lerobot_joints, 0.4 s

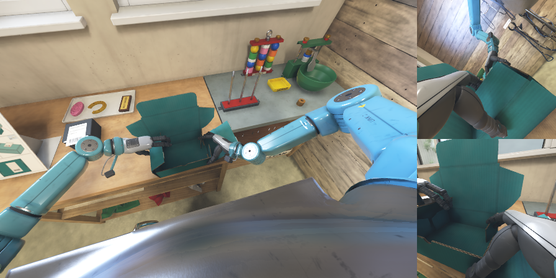R joints 70 45 -126 111 140 40 -14, 391 -83 54, 8 69 -72, 99 1 12, 96, tips 15 -10 122, 27 110 122, 0 114 121. L joints 31 41 -46 92 106 -48 -84, 435 106 90, 22 -42 -88, 1 90 -43, 88, tips 16 7 124, 21 -97 125, 4 -97 125. Torso joints 416. Base. Head -15 57. Camera 102 -18 609, 52 -14 -84, -27 -96 0
{"right_j1.pos": 69.6, "right_j2.pos": 44.5, "right_j3.pos": -126.2, "right_j4.pos": 111.1, "right_j5.pos": 140.4, "right_j6.pos": 40.1, "right_j7.pos": -13.6, "right_grip.pos": 100, "right_thumb_x.pos": 14.8, "right_thumb_y.pos": -10.2, "right_thumb_z.pos": 122.1, "right_index_x.pos": 27.3, "right_index_y.pos": 110.0, "right_index_z.pos": 122.1, "right_middle_x.pos": -0.2, "right_middle_y.pos": 114.0, "right_middle_z.pos": 120.8, "left_j1.pos": 30.7, "left_j2.pos": 40.9, "left_j3.pos": -46.2, "left_j4.pos": 91.7, "left_j5.pos": 105.7, "left_j6.pos": -47.8, "left_j7.pos": -84.1, "left_grip.pos": 92, "left_thumb_x.pos": 16.0, "left_thumb_y.pos": 6.5, "left_thumb_z.pos": 123.9, "left_index_x.pos": 21.4, "left_index_y.pos": -97.2, "left_index_z.pos": 125.2, "left_middle_x.pos": 4.0, "left_middle_y.pos": -96.6, "left_middle_z.pos": 125.0, "t1.pos": 416.2, "forward.pos": 0.0, "left.pos": 0.0, "turn_left.pos": 0.0, "pan.pos": -15.4, "tilt.pos": 57.2}

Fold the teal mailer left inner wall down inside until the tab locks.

{"right_j1.pos": 69.7, "right_j2.pos": 44.2, "right_j3.pos": -126.3, "right_j4.pos": 110.3, "right_j5.pos": 140.9, "right_j6.pos": 38.3, "right_j7.pos": -13.0, "right_grip.pos": 100, "right_thumb_x.pos": 14.8, "right_thumb_y.pos": -12.8, "right_thumb_z.pos": 121.6, "right_index_x.pos": 21.3, "right_index_y.pos": 105.8, "right_index_z.pos": 123.6, "right_middle_x.pos": 3.8, "right_middle_y.pos": 109.2, "right_middle_z.pos": 122.6, "left_j1.pos": 32.9, "left_j2.pos": 40.6, "left_j3.pos": -49.0, "left_j4.pos": 93.1, "left_j5.pos": 100.8, "left_j6.pos": -46.5, "left_j7.pos": -77.9, "left_grip.pos": 76, "left_thumb_x.pos": 14.2, "left_thumb_y.pos": -2.2, "left_thumb_z.pos": 124.8, "left_index_x.pos": 21.4, "left_index_y.pos": -97.1, "left_index_z.pos": 125.2, "left_middle_x.pos": 4.0, "left_middle_y.pos": -96.5, "left_middle_z.pos": 124.9, "t1.pos": 416.0, "forward.pos": 0.0, "left.pos": 0.0, "turn_left.pos": 0.0, "pan.pos": -15.4, "tilt.pos": 57.2}
